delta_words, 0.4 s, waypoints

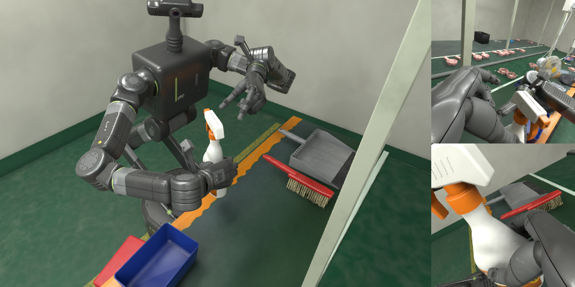R -9 566 608, -19 52 83, 97 0 23, 50, tips 15 14 125, 20 77 125, 3 80 126, -13 82 122, -27 83 110. L 39 407 645, -67 58 -47, -39 26 88, 71, tips 15 12 123, 15 -105 123, 6 -43 74, -10 -40 66, -21 -39 60. Camera 774, -1 63 78, 100 1 0

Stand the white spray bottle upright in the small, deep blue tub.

R left 8 up 2 near 12 cw 4 close 15t505544485i500475494m501485497r501493499l500500500 L right 42 up 36 away 29 tipaway 0 open 1t500500501m500500500r500500500l500500500
